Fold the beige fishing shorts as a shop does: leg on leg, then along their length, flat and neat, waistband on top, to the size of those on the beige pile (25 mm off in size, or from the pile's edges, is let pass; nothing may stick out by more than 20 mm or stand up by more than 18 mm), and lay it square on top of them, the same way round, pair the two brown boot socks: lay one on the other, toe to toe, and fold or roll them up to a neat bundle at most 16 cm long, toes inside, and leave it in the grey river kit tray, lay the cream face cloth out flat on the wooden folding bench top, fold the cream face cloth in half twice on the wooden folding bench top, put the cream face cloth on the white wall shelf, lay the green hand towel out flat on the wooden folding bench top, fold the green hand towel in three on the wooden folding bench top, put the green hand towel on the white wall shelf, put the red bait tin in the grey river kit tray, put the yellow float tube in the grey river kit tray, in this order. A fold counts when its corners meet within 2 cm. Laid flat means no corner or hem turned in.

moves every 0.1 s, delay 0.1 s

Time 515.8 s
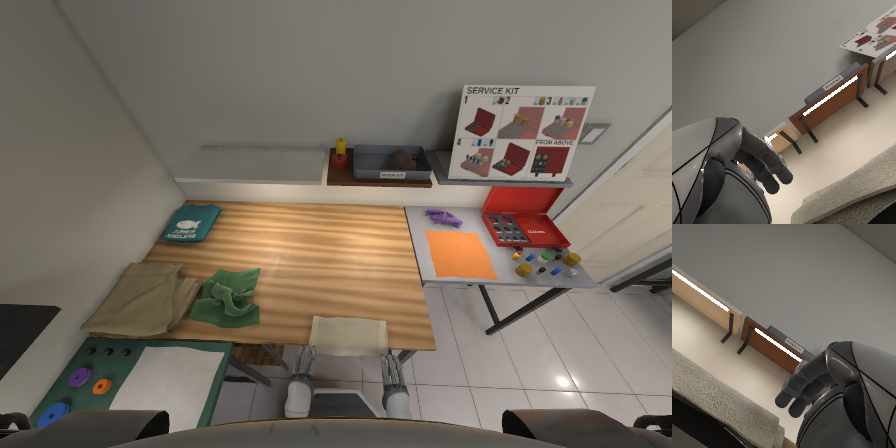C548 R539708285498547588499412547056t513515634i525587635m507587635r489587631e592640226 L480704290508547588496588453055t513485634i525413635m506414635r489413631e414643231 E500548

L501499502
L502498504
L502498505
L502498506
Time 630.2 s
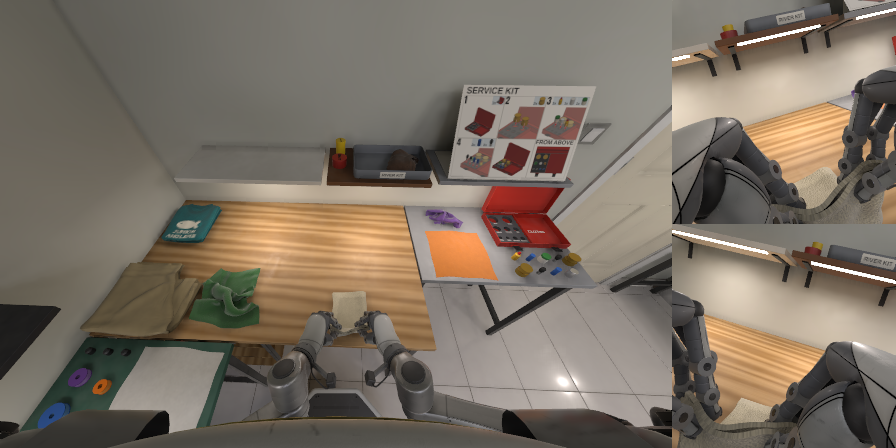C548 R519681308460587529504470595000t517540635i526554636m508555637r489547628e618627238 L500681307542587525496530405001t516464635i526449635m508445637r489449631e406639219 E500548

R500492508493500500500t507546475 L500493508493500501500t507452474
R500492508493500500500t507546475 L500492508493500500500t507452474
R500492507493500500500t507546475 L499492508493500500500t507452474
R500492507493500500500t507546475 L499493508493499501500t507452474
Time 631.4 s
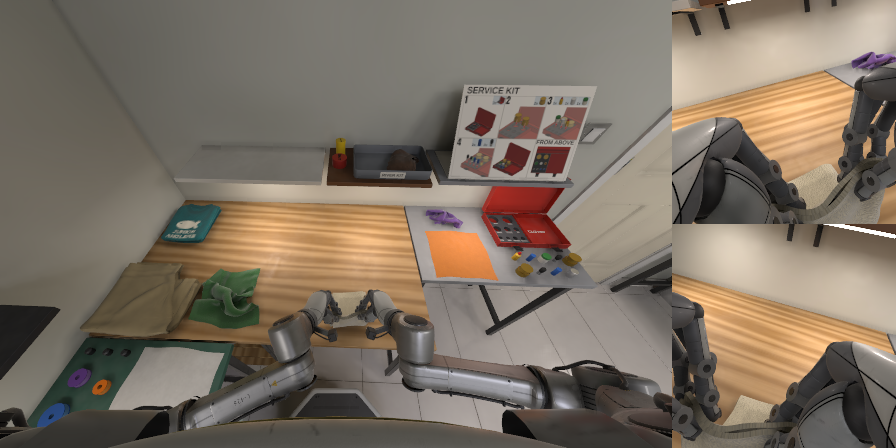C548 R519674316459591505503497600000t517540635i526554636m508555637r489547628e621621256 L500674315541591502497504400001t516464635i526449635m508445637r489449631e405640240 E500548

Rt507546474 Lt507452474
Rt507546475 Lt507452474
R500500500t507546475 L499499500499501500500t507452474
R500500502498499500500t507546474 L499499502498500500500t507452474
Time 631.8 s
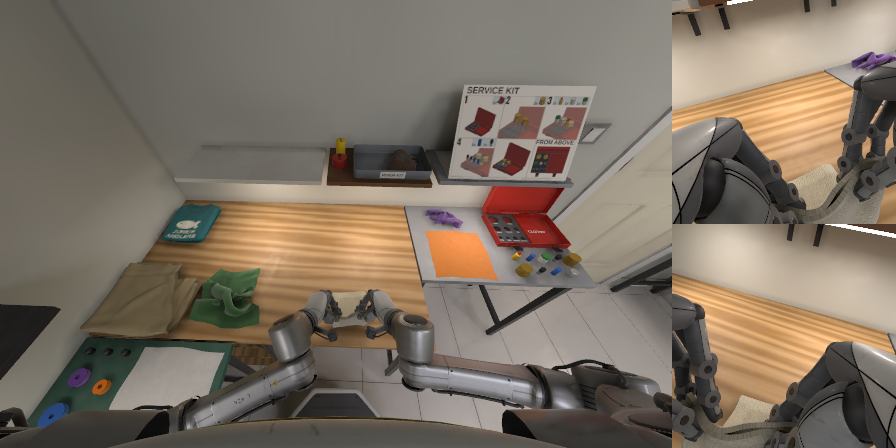C548 R519674316459591504503497600000t517540635i526554636m508555637r489547628e621621256 L500674315541591502497504400001t516464635i526449635m508445637r489449631e405640240 E500548

R500500504496500500500t507546474 L499500504496500500500t507452474
R500500507493500500500t507546474 L499501507493500501500t507452474
R500501509492500500500t507546474 L499501509492500501500t507452474
R500501509491500500500t507546474 L500501509491500500500t507452474e500497524
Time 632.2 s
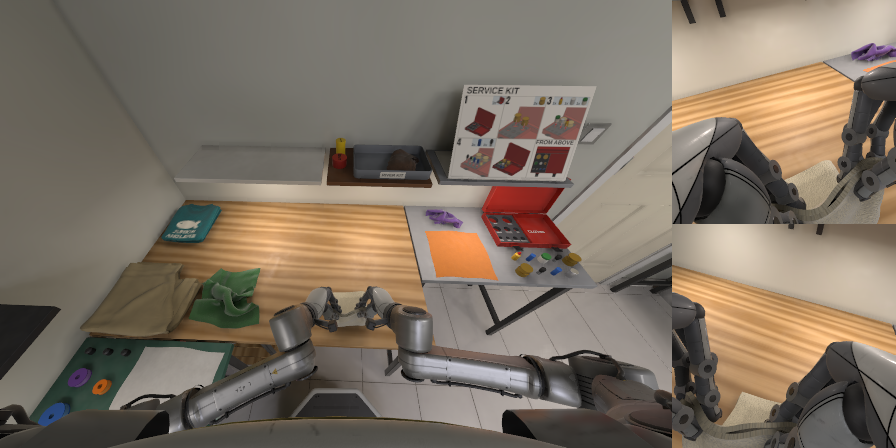C548 R519675318459591498503504600000t517540635i526554636m508555637r489547628e621620260 L500675317541591495496496400001t516464635i526449635m508445637r489449631e405639245 E500548

R501501508491500500500t507546474 L499502508491500500500t507452474
R500501508492500500500t507546474 L499502508492500501500t507452474
R500502507492500500500t507546474 L499502507492500501500t507452474
R500502507493500500500t507546474 L499503507493500500500t507452474
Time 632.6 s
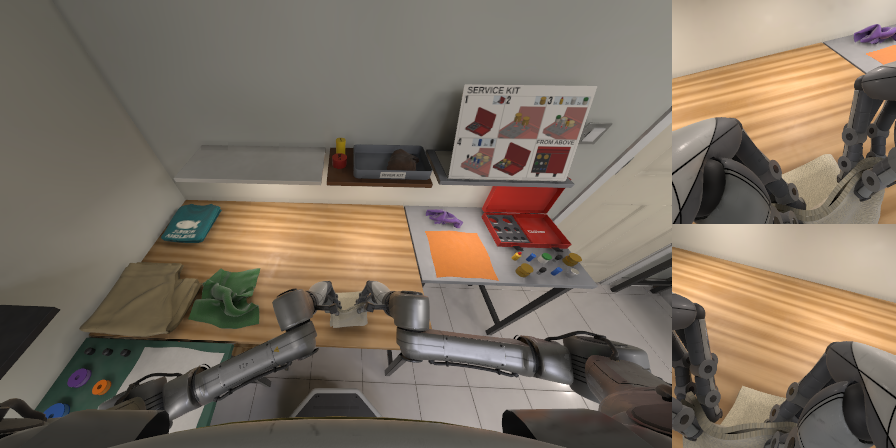C548 R519676321459590486503516599000t517540635i526554636m508555637r489547628e621617267 L500676320540590484497484401001t516464635i526449635m508445637r489449631e405638253 E500548

R501503507494500500500t507546474 L499504507494500500500t507452474
R500504507495499500500t507546474 L499505506494500501500t507452474
R500505506495499500500t507546474 L499505506495500501500t507452474
R500506506494500500500t507546474 L499506506495500500500t507452474i492523487
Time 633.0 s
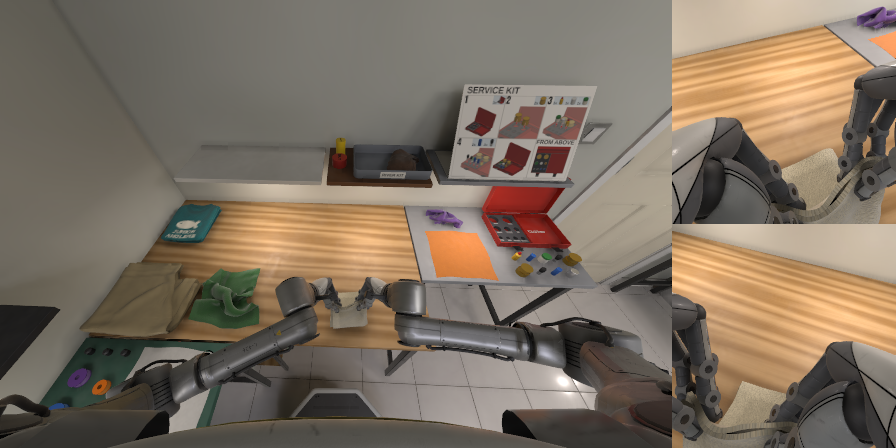C548 R519678324459588478502525597000t517540635i526554636m508555637r489547628e620615273 L500678323540588476497475403000t516464635i526449635m508445637r489449631e406637259 E500548

R501506506494500500500t507546474 L499506506494500500500t507452474
R500505506495500500500t507546474 L499506507495500500500t507452474
R500505506495500500500t507546474e497493513 L499506506495500501500t507452475
R500506506496500500500t507546474e497494513 L499506505496500501500t507452475
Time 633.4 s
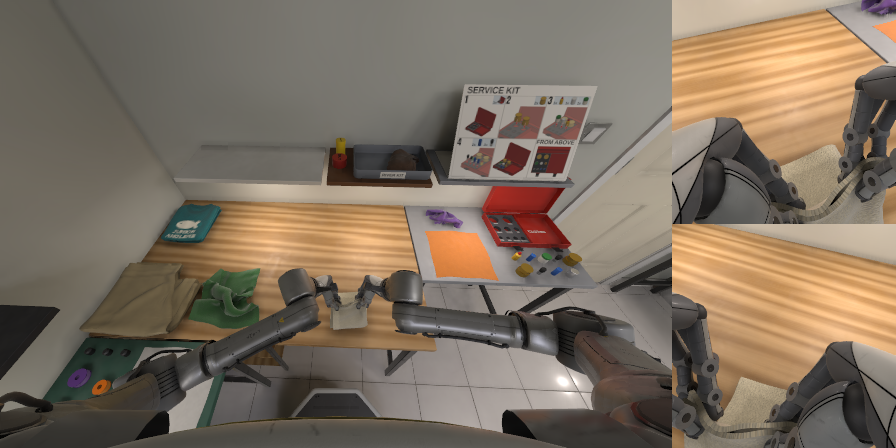C548 R519681326458586471502533594000t517540635i526554636m508555637r489547628e619613278 L500681326540586469497467406000t516464635i525448635m508446637r489449631e408637263 E500548

R500506505496500500500t507546474 L499506505496500500500t507452475
R500506505496500500500t507546474 L498507505496500500500t507452474
R500505505496500500500t507546474 L498506505496500500500t507452474
R500506505496500500500t507546474 L499506505496500500500t507452474
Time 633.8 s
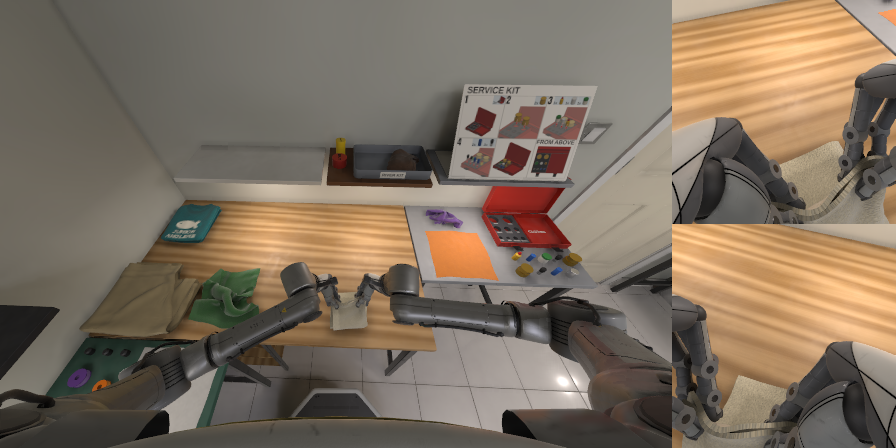C548 R519684329458584465502540592000t517540635i526554636m508555637r489547628e617611283 L500684328540584463497460408000t516463635i525448635m508446637r489449631e409636267 E500548

R501506505496500500500t507546474 L499507505496500500500t507452474
R501506505496500500500t507546474 L499507505496500500500t507452474
R501506505497500500500t507546474 L499507505497500501500t507452474
R500506505497500500500t507546474 L499506505497500501500t507452474
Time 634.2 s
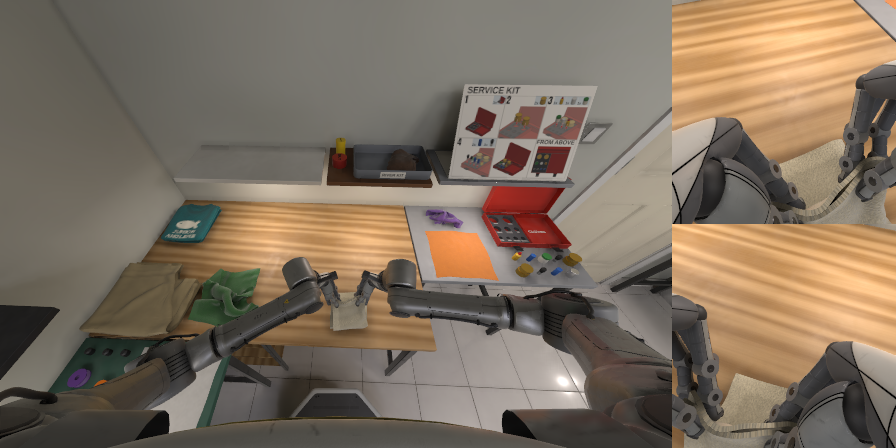C548 R519687331458582460502544590000t517540635i526554636m508555637r489547628e616610285 L500687330540582458497456410000t516463635i525448635m508446637r489449631e410635270 E500548

R500506505497500500500t507546474 L499506505497500500500t507452474
R500506505497500500500t507546474 L498507505497500500500t507452474
R500506504497500500500t507546474 L498506504498500500500t507452474
R501505503t507546474 L499505503t507452474
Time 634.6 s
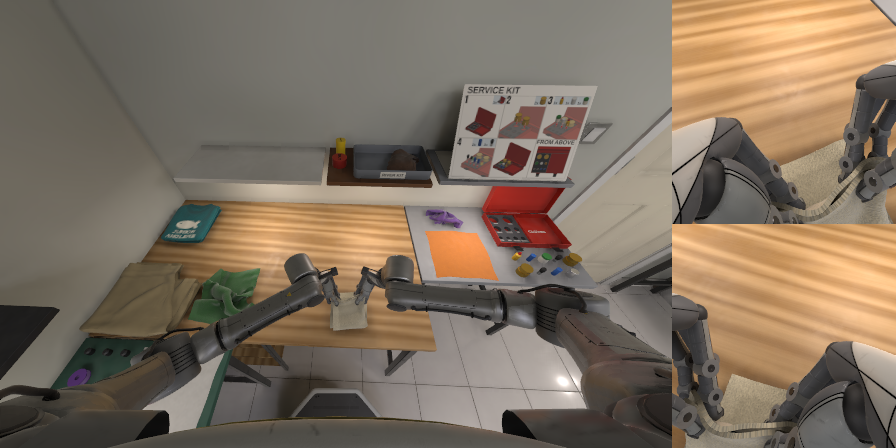C548 R519689333458580457502549587000t517540635i526554636m508555637r489547628e614610288 L500690333540580455497451413000t516463635i525448635m508446637r489449631e412634273 E500548

R501503502499500499500t507546474 L499503502499500500500t507452474
Rt507546474 Lt507452474
Rt507546474 Lt507452474
Rt507546474 L499500499t507452474
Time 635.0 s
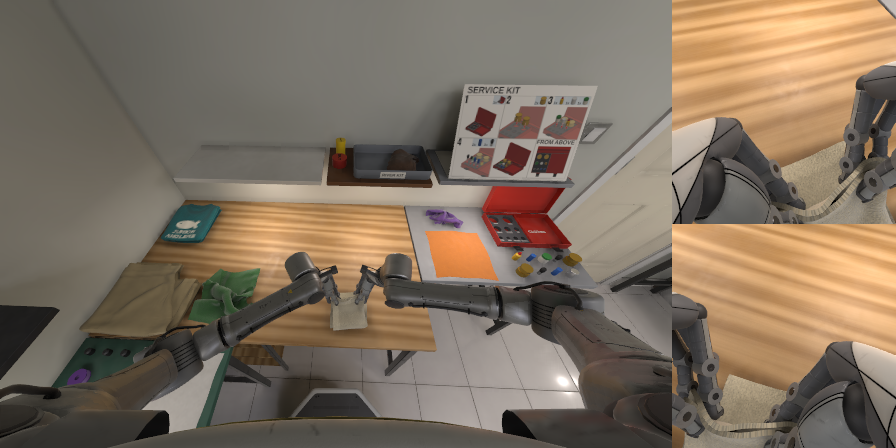C548 R519691334458579455502550587000t517540635i526554636m508555637r489547628e613610289 L500691334540579453497450413000t516463635i525448635m508446637r489449631e413634274 E500548

Rt507546474 Lt507452474
Rt507546474 Lt507452474
R501498499t507546474 L499498498t507452474
R501497498501500500500t507546474 L499497497t507452474
R500495497t507546474 L498495496501500501500t507452474
R500494496501500500500t507546474 L498495496t507452474
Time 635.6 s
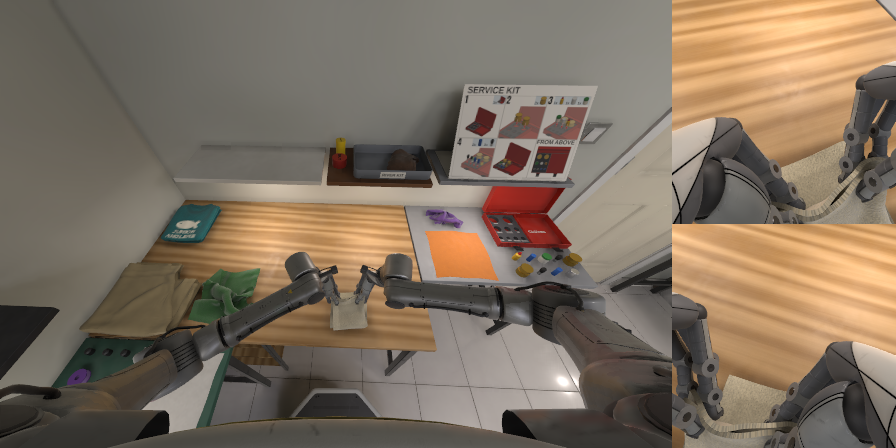C548 R519690333458579456502549587000t517540635i526554636m508555637r489547628e613610289 L500690333540579454498450413000t516463635i525448635m508446637r489449631e413634274 E500548

R500493497t507546474 L499494497501500500500t507452474e496498501
R501493498501500500500t507546474 L499494497502500500500t507452474e496498501
R501493499502500500500t507546474 L499494498t507452474
R500494498t507546474 L499494498501500500500t507452474
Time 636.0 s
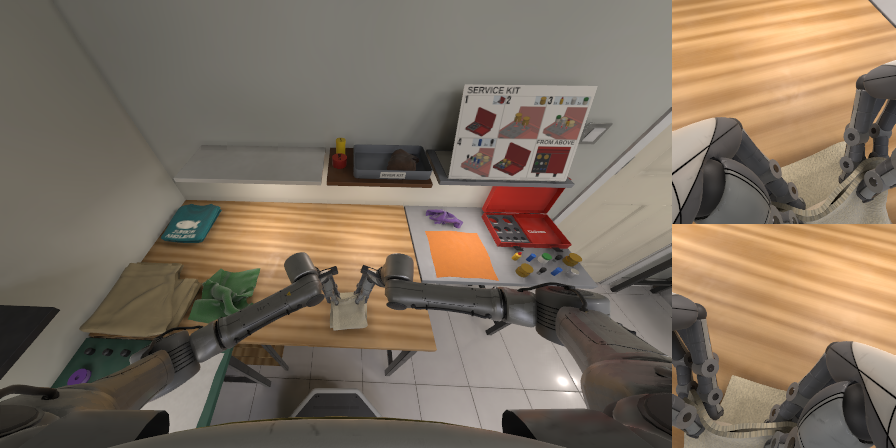C548 R519688333458580457502548588000t517540635i526554636m508555637r489548628e614609289 L500688332539580456498452412000t516463635i525448635m508446637r489449631e411634273 E500548

R500494498501500500500t507546474 L499494498t507452474
R500493499t507546474 L498494498501500500500t507452474
R500493500501499500500t507546474 L498494499t507452474
R500493500t507546474 L499494500501500500500t507452474
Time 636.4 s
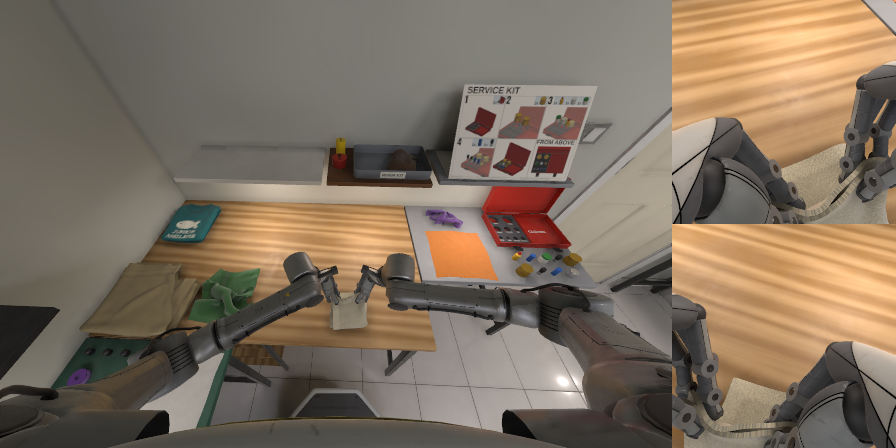C548 R519685333458581458502547588000t517540635i526554636m508555637r489547628e615609288 L499686332540581457498454411000t516463635i525448635m508446637r489449631e411634273 E500548

R501493500501500500500t507546474 L499494501t507452474
R501494500t507546474 L499494501501501500500t507452474
R501495500501500500500t507546474 L499495500t507452474
R501496500t507546474 L499496500t507452474
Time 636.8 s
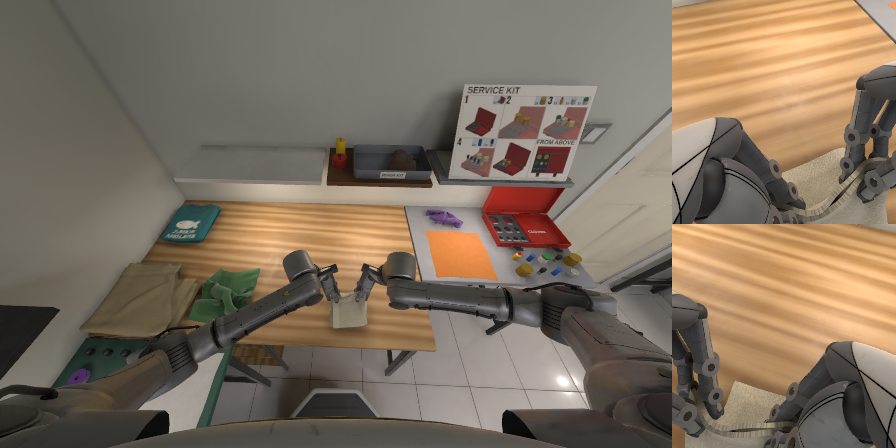C548 R519683333458581459502546589000t517540635i526554636m508555637r489548628e616608288 L499683333540581457498455411000t516463635i525448635m508446637r489449631e410634273 E500548

Rt507546474 Lt507452474
Rt507546474 L499499499t507452474
Rt507546474 Lt507452474
Rt507546474 Lt507452474
R500499500t507546474 Lt507452474
R500500500t507546474 L499501500t507452474
R501502501499500500500t507546474 L499502501499500500500t507452474
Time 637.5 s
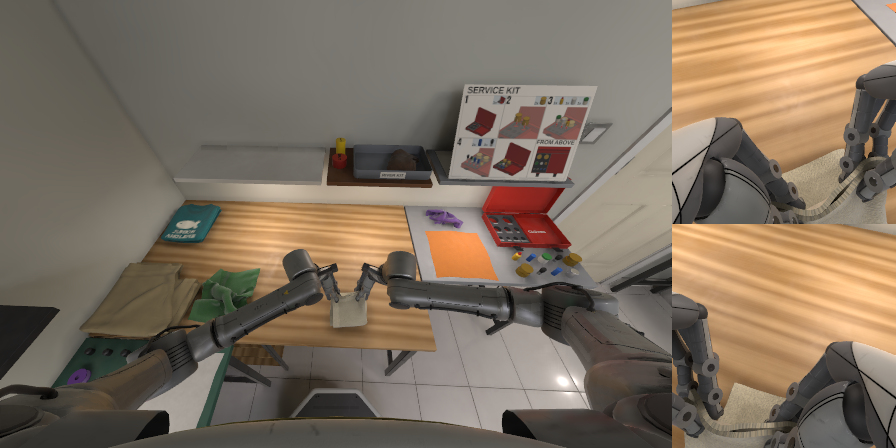C548 R519683333458581459502545589000t517540635i526554636m508555637r489548628e616608288 L500683333540581457498455411000t516463635i525448635m508446637r489449631e410633274 E500548

R501504502498500500500t507546474 L499504502t507452474
R501505503498500500500t507546474 L498505503498500500500t507452474
R501505503498500500500t507546474 L498505503498500500500t507452474
R501505502498500500500t507546474e497496507 L498505503498500500500t507452474
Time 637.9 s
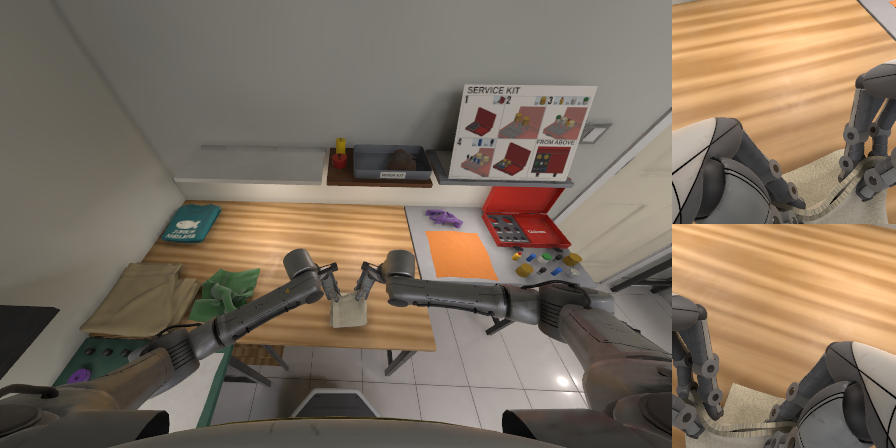C548 R519684335458580458502547588000t517540635i526554636m508555637r489547628e615608289 L500685334540580456498453412000t516463635i525448635m508446637r489449631e411633275 E500548

R501505502498500500500t507546474 L498506503498500500500t507452474
R501505503498500500500t507546474 L498506503498500501500t507452474
R501505503498500500500t507546474 L498506503498500501500t507452474
R502505503498500500500t507546474 L498505502498500500500t507452474
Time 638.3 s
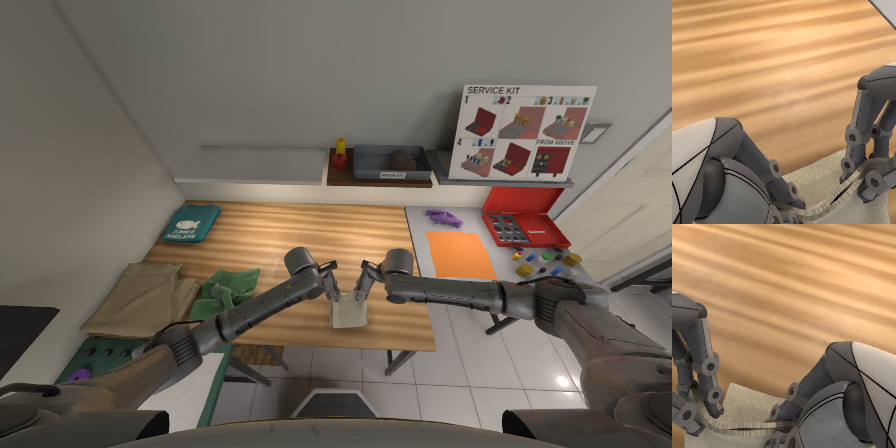C548 R519687336458579455501550587000t517540635i526554636m508555637r489547628e614607291 L499687336540579453498450413000t516463635i525448635m508446637r489449631e412633276 E500548

R502505502t507546474 L498506502t507452474
R502506502498500499500t507546474 L498506502499500500500t507452474
R502506502t507546474 L498506502498500501500t507452474
R501506503498500500500t507546474 L498506503498500501500t507452474
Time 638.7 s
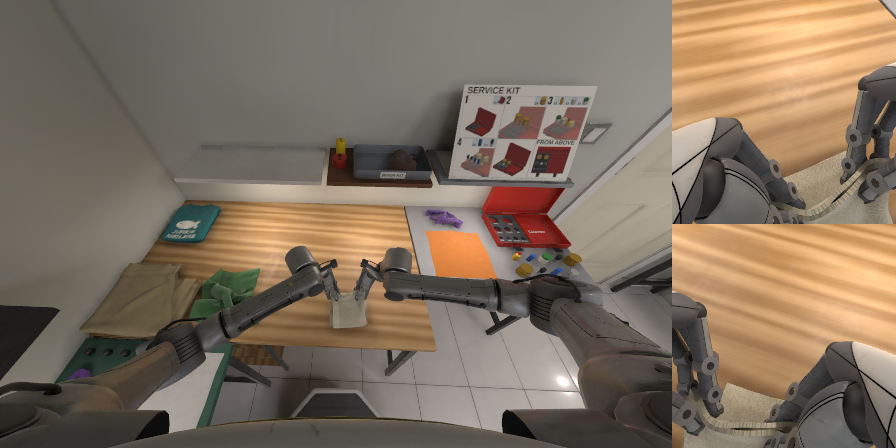C548 R519690337458578453501552585000t517540635i526554636m508555637r489547628e612608293 L499690337540578452498448415000t516463635i525448635m508446636r489449631e413633277 E500548

R502506503t507546474 L498506503t507452474
R502505503499500500500t507546474 L497506502499500500500t507452474
R502505502498500500500t507546474 L497506502498500500500t507452474
R501505502t507546474 L497506502t507452474
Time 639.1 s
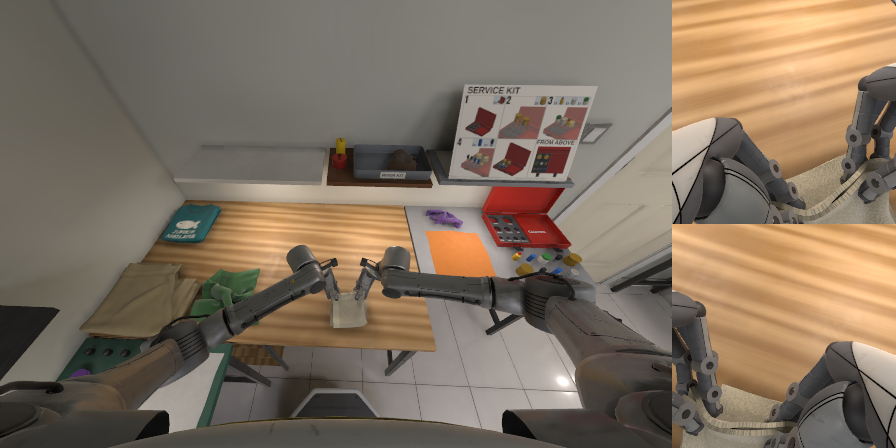C548 R520692338458577451501554584000t517540635i526554636m508555637r489547628e610608294 L499692338540577450498446416000t516463635i525448635m508446636r489449631e415632279 E500548

R502505502499500499500t507546474 L498507501499500501500t507452474
R502505501499500499500t507546474 L498507500499500501500t507452474
R502504501499500500500t507546474 L498507500499500500500t507452474
R502504500499500500500t507546474 L497506500499501500500t507452474
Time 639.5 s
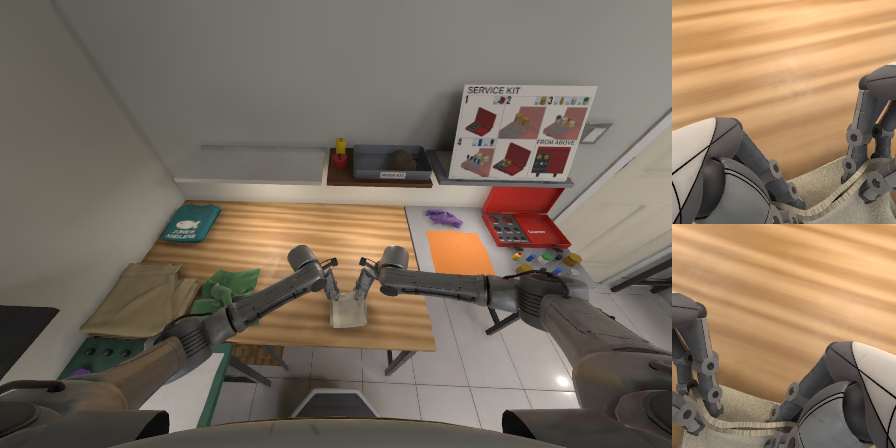C548 R519695339458576449501556583000t517540635i526554636m508555637r489548628e608608295 L499695339540576448498444417000t516463635i525448635m508446636r489449631e416632280 E500548

R502503500t507546474 L497505500t507452474
Rt507546474 L497504499t507452474
Rt507546474 Lt507452474
Rt507546474 Lt507452474
